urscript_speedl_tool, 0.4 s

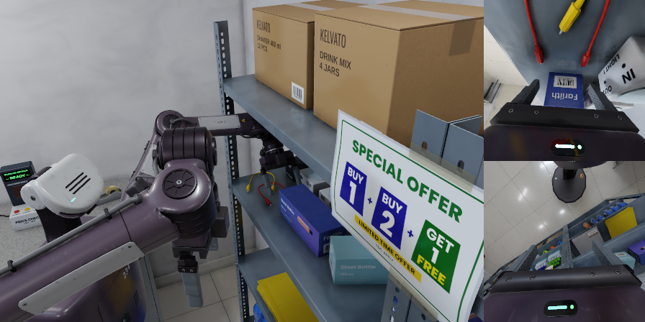R -86 437 450, 0 100 0, 13 0 99, 110. L 103 701 1080, 21 80 -57, 93 0 36, 98. Base. Camera 2012, -3 48 88, 100 6 0

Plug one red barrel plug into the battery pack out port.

speedl(in_tool([-0.001, 0.001, 0.000, 0.00, 0.00, 0.00]), a=5) # right
rq_move(0) # right
speedl(in_tool([-0.024, 0.005, 0.028, 0.00, 0.00, 0.00]), a=5) # left
rq_move(28) # left
set_base([0.000, 0.000, 0.000])
